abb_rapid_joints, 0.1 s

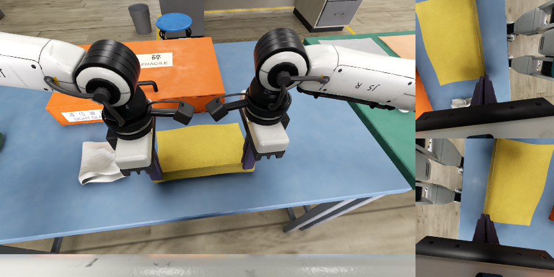R joints 79 32 -80 117 -95 98 -13, 357 -94 55, -4 0 -100, 99 13 -4, 2. L joints 102 36 -105 125 -85 78 4, 330 117 55, -4 0 -100, -99 -13 4, 2. Torso joints 302. Base. Head 0 55. Camera 142 0 461, 57 0 -82, 0 -100 0
T_ROB_R: MoveAbsJ [78.5,31.6,-80.3,117.2,-94.6,98.2,-12.7], vmax, fine, tool0;
T_ROB_R: g_MoveTo 2.5;
T_ROB_L: MoveAbsJ [101.9,36.4,-105.3,125.3,-84.5,78.0,4.2], vmax, fine, tool0;
T_ROB_L: g_MoveTo 2.5;
Set_torso [302.4];
Set_base [0.0,0.0,0.0];
Set_head [0.0,54.9];

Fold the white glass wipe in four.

T_ROB_R: MoveAbsJ [79.6,29.4,-79.6,109.6,-92.0,99.6,-17.6], vmax, fine, tool0;
T_ROB_R: g_MoveTo 0.0;
T_ROB_L: MoveAbsJ [101.5,36.5,-104.1,118.7,-80.5,79.7,-2.8], vmax, fine, tool0;
T_ROB_L: g_MoveTo 0.0;
Set_base [0.2,0.1,0.0];
